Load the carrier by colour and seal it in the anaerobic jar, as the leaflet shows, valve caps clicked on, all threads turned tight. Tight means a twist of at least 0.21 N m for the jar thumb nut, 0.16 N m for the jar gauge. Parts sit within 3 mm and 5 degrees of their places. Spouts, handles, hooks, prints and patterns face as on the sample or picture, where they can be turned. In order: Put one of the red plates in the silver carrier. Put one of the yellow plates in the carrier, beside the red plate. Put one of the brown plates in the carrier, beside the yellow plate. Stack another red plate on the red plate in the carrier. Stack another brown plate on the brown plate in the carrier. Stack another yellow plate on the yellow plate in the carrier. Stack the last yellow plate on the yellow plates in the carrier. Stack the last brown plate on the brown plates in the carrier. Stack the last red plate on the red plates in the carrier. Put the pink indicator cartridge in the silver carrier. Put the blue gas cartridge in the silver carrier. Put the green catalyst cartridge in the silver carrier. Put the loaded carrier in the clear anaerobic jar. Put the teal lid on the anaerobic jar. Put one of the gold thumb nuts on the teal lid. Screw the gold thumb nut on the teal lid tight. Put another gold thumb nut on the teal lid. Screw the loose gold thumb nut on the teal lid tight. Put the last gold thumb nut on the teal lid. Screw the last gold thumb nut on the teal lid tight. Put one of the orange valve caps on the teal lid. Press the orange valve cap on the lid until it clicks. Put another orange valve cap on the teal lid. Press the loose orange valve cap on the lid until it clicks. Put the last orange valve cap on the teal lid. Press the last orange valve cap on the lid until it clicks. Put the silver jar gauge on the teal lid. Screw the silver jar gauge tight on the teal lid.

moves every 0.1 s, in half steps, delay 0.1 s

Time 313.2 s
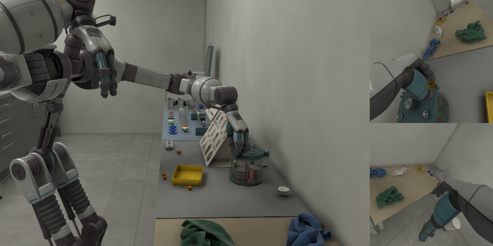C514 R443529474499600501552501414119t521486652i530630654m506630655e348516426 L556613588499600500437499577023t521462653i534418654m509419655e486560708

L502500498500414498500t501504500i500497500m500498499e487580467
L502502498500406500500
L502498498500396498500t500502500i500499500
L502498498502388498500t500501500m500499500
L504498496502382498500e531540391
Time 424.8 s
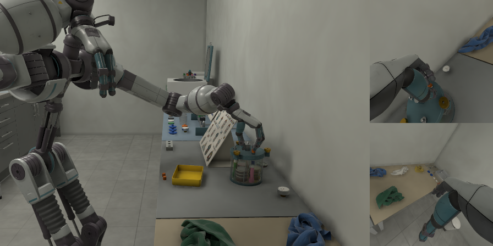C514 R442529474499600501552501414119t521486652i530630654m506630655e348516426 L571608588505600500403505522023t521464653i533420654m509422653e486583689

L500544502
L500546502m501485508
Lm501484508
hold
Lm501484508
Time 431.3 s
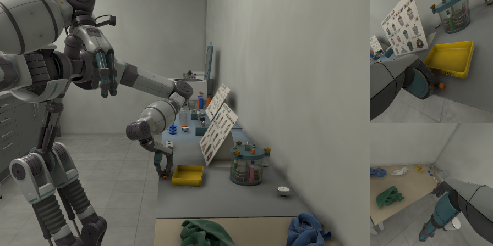C514 R443529474499600500552501414119t521486652i530630654m506630655e348516426 L475649608501600501425501434006t522457654i534431655m509431655e493567691

hold
L500498500
L502484500e506486498
L508466499
L526446500
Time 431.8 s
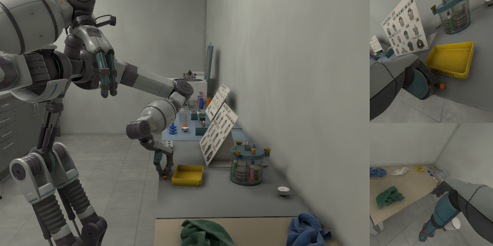C514 R443529474499600500552501414119t521486652i530630654m506630655e348516426 L476646608501600501425501434006t522457653i534431654m509431655e494565691

L544436502500502500500
L572434502500504500500e506436528
L593442502502506500500e506430530
L602446502e502434530
L602448502500504500500e498442530
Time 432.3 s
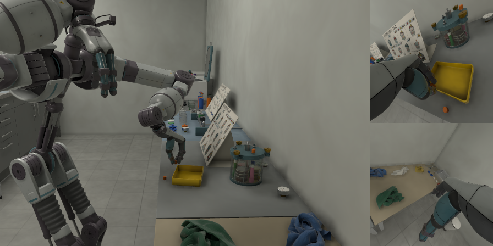C514 R443529474499600500552501414119t521486652i530630654m506630655e348516426 L495631609501600501423502437006t522457653i534431654m509431655e495550698

L602446502500506500500t500490497m499506497e498446526
L602446502500506500500i499503499e498450524
L602446502500506498500i499504499e497454518
L604444502t500489497m500507497e497458516
L603446504500504498500t501488497i499505499e499462512
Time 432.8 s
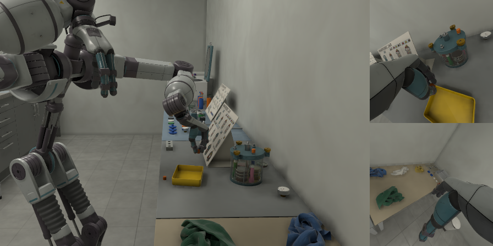C514 R443529474499600500552501414119t521486652i530630654m506630655e348516426 L522617609501600501420502440005t522457653i534431655m509432655e494538703

L602446502498506500500i499505498e499468508
L602446502500506500500m499507497e502468502
L602450502500504498500t500488496e504470496
L598468502500504498500e505480492
L588488501500504498500e505492492
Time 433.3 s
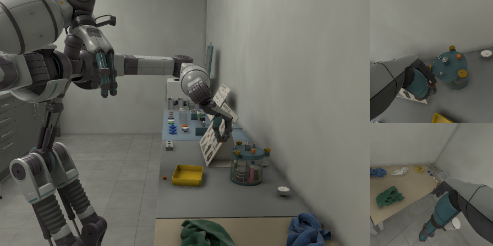C514 R443529474499600500552501414119t521486652i530630654m506630655e348516426 L548605609500600501417501444005t522456653i534431654m509432655e495530702

L566506501500504498500e505500492
L542512501
L520510500
hold
hold
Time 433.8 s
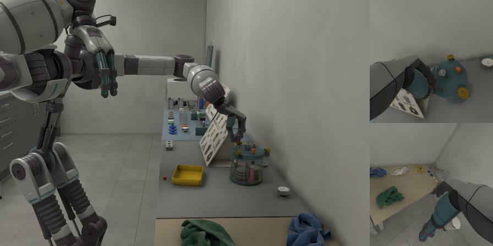C514 R443529474499600500552501414119t521486652i530630654m506630655e348516426 L558606610501600501416501445005t522456653i534431654m509432655e496530700

hold
hold
hold
hold
L500502498
L500504496
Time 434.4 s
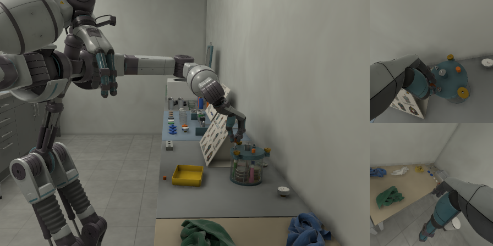C514 R443529474499600500552501414119t521486652i530630654m506630655e348516426 L558606609501600501416502445005t522456653i534431654m509432655e496530700

L499506492
L499506490
L499506490
L499506492
L500506494t499489497m499508496
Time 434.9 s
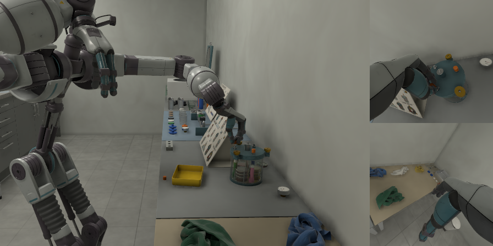C514 R443529474499600500552501414119t521486652i530630654m506630655e348516426 L558608607501600501416502445005t522456653i534431654m509432655e497531698

L500508496
L500510498
L500512500
L500512500
L500512500
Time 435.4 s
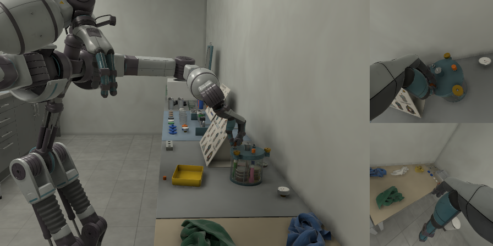C514 R443529474499600500552501414119t521486652i530630654m506630655e348516426 L558610607501600501416502445005t522457653i534431654m509432654e497533698

L500512500
L500510500
L500508500
hold
L500500500
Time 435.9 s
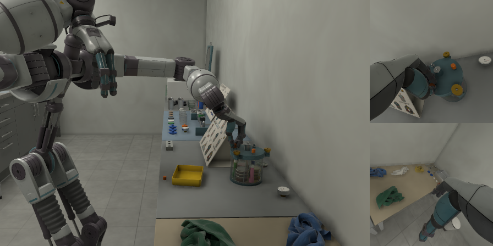C514 R443529474499600500552501414119t521486652i530630654m506630655e348516426 L558612607501600501416502445004t522457653i534431654m509432654e497534697

hold
hold
hold
hold
hold
Lt499489497i499504499m500506497
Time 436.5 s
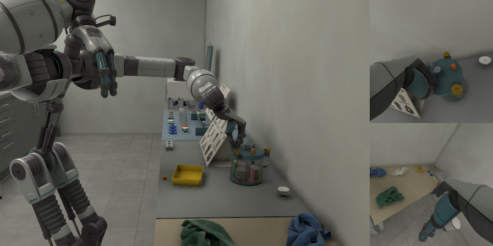C514 R443529474499600500552501414119t521486652i530630654m506630655e348516426 L558611607501600501416502445005t522457653i534431654m509432654e497534697

Lt499495499i500502500m500503499
Lt500501500i500500499m499500500
Li500499500m500499500
Lt500501500
Lt500501500i500499500m500499500
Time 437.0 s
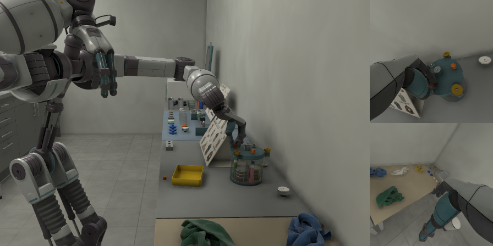C514 R443529474499600500552501414119t521486652i530630654m506630655e348516426 L558611607501600501416502445008t522458654i534429655m509431654e497534697

Lt500502500i500498500m500498500
Lt500506500i500493500m500493500
Lt500507500i500490500m500488500
L500500500t500504500i500493500m500491500
hold
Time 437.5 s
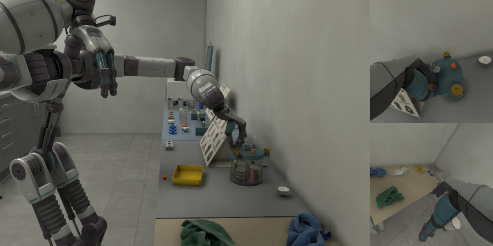C514 R443529474499600500552501414119t521486652i530630654m506630655e348516426 L558612607501600501416502445024t522465654i534420655m508420654e497534697

hold
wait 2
L500486500
L498474498
L497470486
L492482475
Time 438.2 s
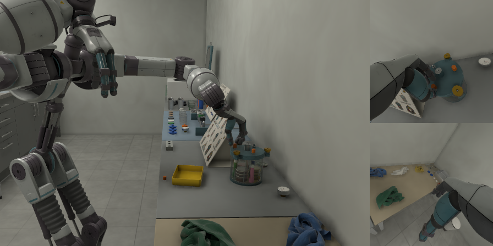C514 R443529474499600500552501414119t521486652i530630654m506630655e348516426 L558607606501600501416502445025t522465654i534420655m509419654e498532697

L494494470
L494506474
L497514484
L500514494
L500514500m501500501e500500498
